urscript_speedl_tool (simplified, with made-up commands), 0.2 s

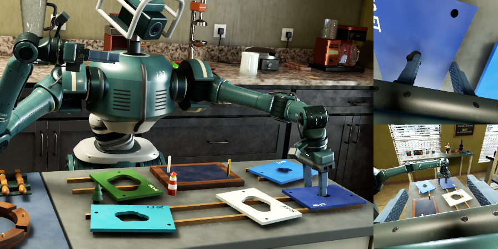R -171 187 1354, 98 7 19, 20 -18 -96, 110. L 403 510 1414, 18 98 9, -43 -1 90, 54. Base. Camera 537, 2 25 97, 100 -8 0

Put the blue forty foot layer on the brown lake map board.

right: speedl(in_tool([0.000, 0.000, 0.000, 0.00, 0.00, 0.00]), a=5)
right: rq_move(0)
left: speedl(in_tool([-0.003, 0.000, -0.012, 0.00, 0.00, 0.00]), a=5)
left: rq_move(144)
set_base([0.000, 0.000, 0.00])
